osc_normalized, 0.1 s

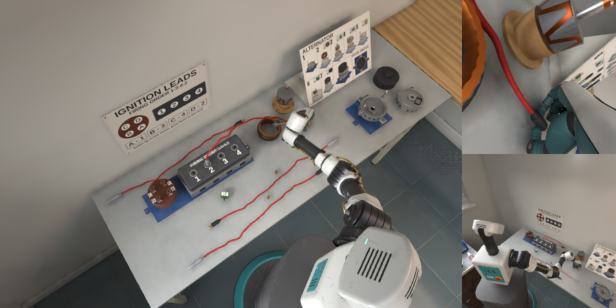R 306 -704 -1, -39 -16 -91, 38 -92 0, 9, tips 17 25 107, 19 56 108, 7 44 74, -10 40 66, -22 39 59. Base. Camera 227 175 1374, 21 -37 -90, -88 -48 -1

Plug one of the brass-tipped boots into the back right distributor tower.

[0.000, 0.000, 0.000, 0.000, 0.000, 0.000, 0.83, 0.000, 0.000, 0.000, 0.000, 0.013, 0.001, 0.000, 0.000, 0.000, 0.000, 0.000, 0.000, 0.000, 0.000, 0.000, 0.000, 0.000, 0.000]
